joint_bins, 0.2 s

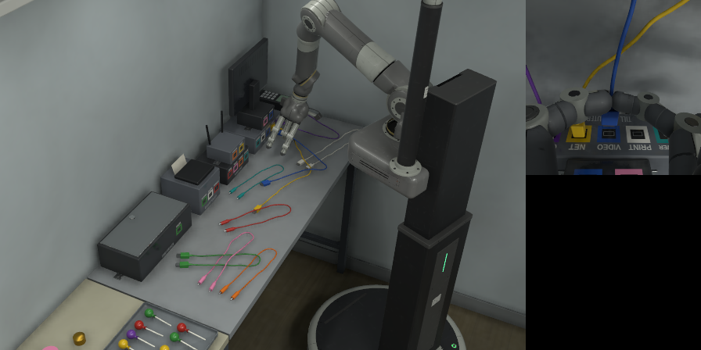R joints -10 59 -24 102 -101 -33 9, 633 -54 49, 18 11 -98, -38 92 3, 0, tips 0 -13 158, 30 108 170, 0 8 161, -30 107 169. Torso joints 897. Base. Camera -971 1521 1523, 60 -54 -60, -66 -75 1

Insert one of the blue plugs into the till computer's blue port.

129 132 129 124 130 129 126 0 128 128 128 128 128 128 128 128 128 128 128 128 128 128 128 128
